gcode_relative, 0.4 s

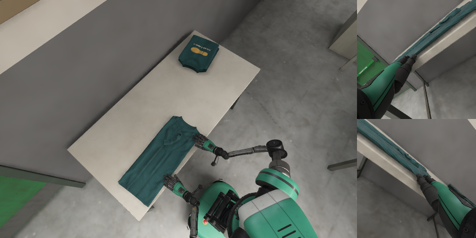R 483 -268 747, 44 1 -90, 90 -1 44, 31, tips 56 104 74, 27 145 95, 4 155 100, -18 146 96, -40 123 86. L 467 81 746, 44 -1 -90, -90 1 -44, 31, tips 56 -104 74, 26 -145 95, 4 -155 100, -18 -146 95, -40 -123 85. Base. Camera 373 169 2248, 24 -31 -92, -78 -62 0

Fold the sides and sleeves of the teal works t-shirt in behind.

T1 G91 G1 X-0.2 Y-0.4 Z-4.0 A0.0 B0.0 C0.0 S28.2
T1 M100 (index) 0.1 -0.4 1.0
T1 M100 (middle) 0.0 -1.5 1.6
T1 M100 (ring) 0.5 -1.0 0.5
T2 G91 G1 X0.2 Y-0.1 Z-3.9 A0.0 B0.0 C0.0 S27.4
T2 M100 (index) 0.4 0.4 1.1
T2 M100 (middle) -0.2 1.2 0.9
T2 M100 (ring) 1.0 1.2 1.8
